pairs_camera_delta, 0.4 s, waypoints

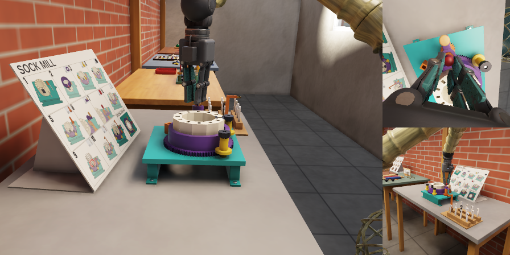R 11 -87 886, -2 95 30, 87 17 -47, 16. Base. Camera 346, 3 -95 -30

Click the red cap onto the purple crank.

position x=+0 y=+4 z=+2 rotation rx=-0.1 ry=+0.7 rz=+0.0 grip=-8 | base forward=+0 left=+0 turn_left=+0.1
